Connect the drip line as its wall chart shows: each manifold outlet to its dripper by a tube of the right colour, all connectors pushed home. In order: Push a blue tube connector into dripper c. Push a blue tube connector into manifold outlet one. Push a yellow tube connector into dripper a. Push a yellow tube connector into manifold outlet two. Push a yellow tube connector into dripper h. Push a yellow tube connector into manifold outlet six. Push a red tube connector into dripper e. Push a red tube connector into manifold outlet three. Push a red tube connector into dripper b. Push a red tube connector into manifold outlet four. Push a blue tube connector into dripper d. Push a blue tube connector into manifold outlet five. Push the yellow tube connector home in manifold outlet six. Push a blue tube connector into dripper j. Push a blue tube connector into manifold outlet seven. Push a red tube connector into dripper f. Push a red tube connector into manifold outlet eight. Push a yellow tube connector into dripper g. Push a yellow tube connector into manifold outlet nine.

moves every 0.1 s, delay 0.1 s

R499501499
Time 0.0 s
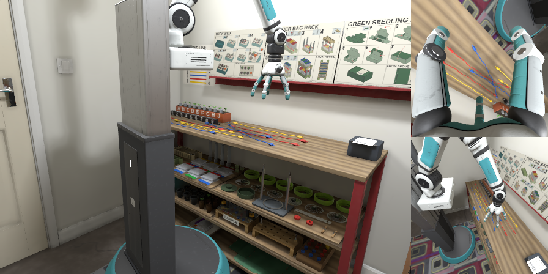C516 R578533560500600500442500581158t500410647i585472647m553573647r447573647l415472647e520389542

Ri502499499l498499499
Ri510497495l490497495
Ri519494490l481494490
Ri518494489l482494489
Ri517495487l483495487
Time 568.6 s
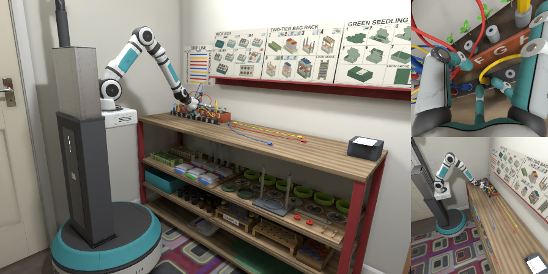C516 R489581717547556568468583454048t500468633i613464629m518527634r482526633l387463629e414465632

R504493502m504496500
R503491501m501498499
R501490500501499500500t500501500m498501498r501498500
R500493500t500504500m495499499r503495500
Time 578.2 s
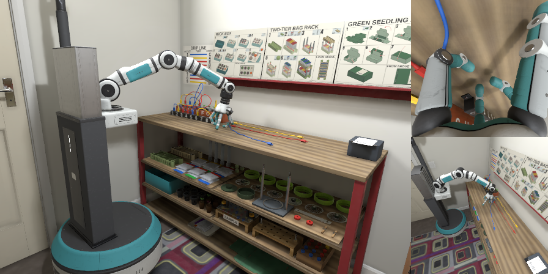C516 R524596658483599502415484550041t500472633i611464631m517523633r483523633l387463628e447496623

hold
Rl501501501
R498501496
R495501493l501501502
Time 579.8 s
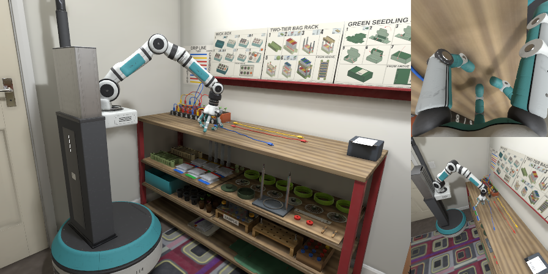C516 R504594637483599502415484551041t500472633i611464631m517523633r483523633l389464631e435475612

R498482497499500499500
R506474507499500496500
R516467520499499493500
R523464529499499491500
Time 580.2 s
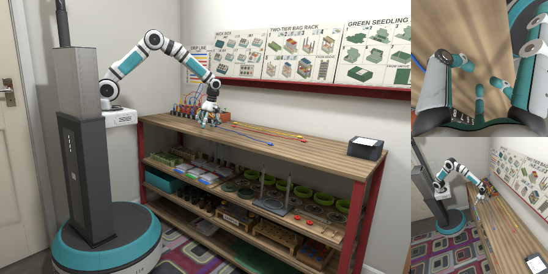C516 R505585638488599501415489551041t500472633i611464631m517523633r483523633l388464630e430470613

R527468534499499491500
R527474534499499492500
R522484527499500494500
R515492517499500497500
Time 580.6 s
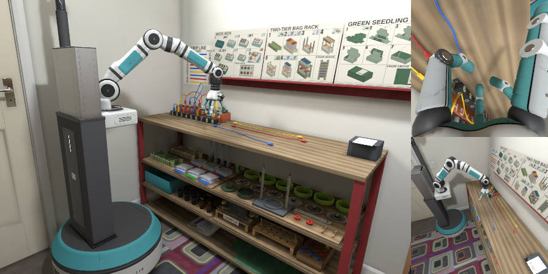C516 R517572653500600499413501549041t500472633i611464631m517523633r483523633l388464630e430472618

R507497507499500499500
R502500501
hold
hold
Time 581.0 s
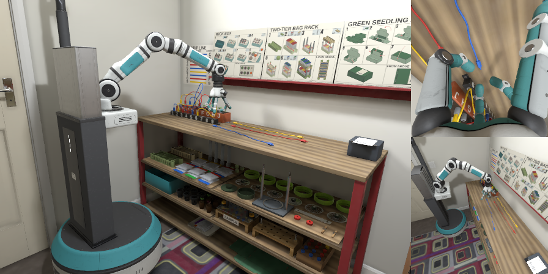C516 R519571656502600497413503550041t500472633i611464631m517523633r483523633l388464630e431473620

hold
hold
R500502499
hold
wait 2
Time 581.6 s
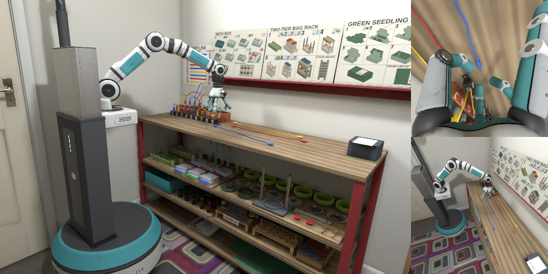C516 R519571656502600497413503550041t500472633i611464631m517523633r483523633l388464630e431473620

R501507500
R503516501501501500500
R505528503
R507536503502501501500
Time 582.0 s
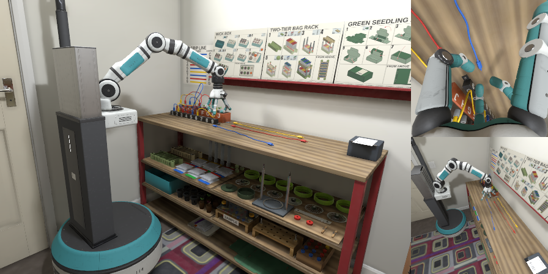C516 R520575657502600498414502550041t500472633i611464631m517523633r483523633l388464630e434476621

R507539504502501501500
R506537503
R504530502
R502524500501500500500
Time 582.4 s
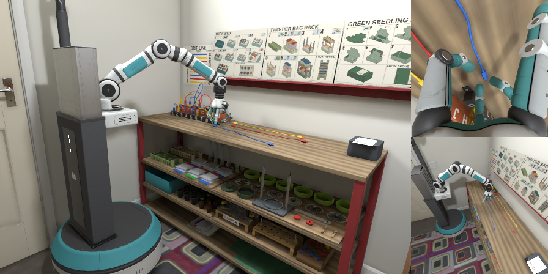C516 R523591659500600499414501551041t500472633i611464631m517523633r483523633l388464630e440485623

R500517499
R500512499
R500506499
R500503499
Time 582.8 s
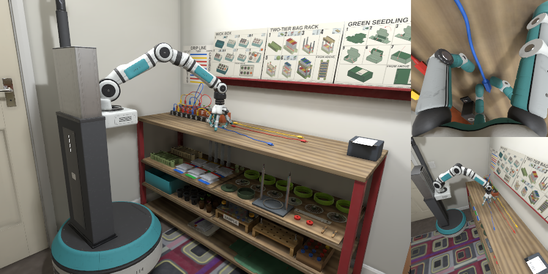C516 R523598659500600500414500551041t500472633i611464631m517523633r483523633l388464630e441487623

hold
Rt500502500m499499500r501498500l499500499
Rt500505500m497496500r503496500
Rm495493500
Rt500504500m497496500r503496500
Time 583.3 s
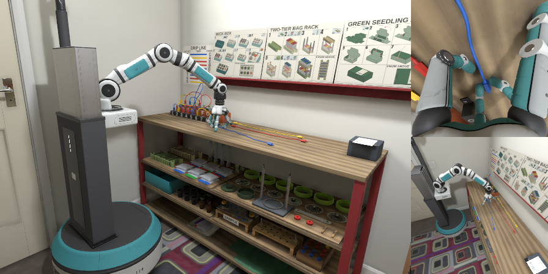C516 R523598659500600500414500551033t500476632i611464631m515520632r485520632l389464631e441487624

Rt500504500m501502500r503496500
Rt500504500m501503500r503496500
Rt500499500m499500500r501500500
Rt500503497i499500500m495494497r503497497l500500499
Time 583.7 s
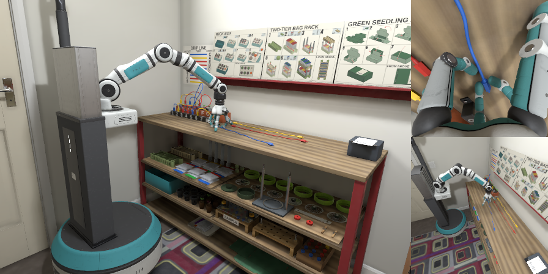C516 R523598659500600500414500551029t500480632i611464631m516520632r487517632l389464631e441487624

Rt500508493i497501503m492490494r506493494l503501502
Rt500512491i494502505m490489492r508491492l505501504
Rt500509495i493502505r508493494l506502505
Rt500504499i493502506m492494495r507496496l506502505
